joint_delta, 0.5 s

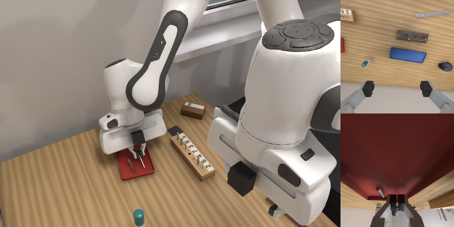R joints -33 25 20 127 31 35 -120, 595 -432 829, 8 43 -90, -98 19 0, 3. L joints 29 22 6 82 -2 76 36, 616 -21 1116, 0 0 -100, 0 100 0, 80. Camera 913 140 1554, -46 -60 -66, -79 61 0

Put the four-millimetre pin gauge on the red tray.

R497514499497499491492497 L500500500499500500500500
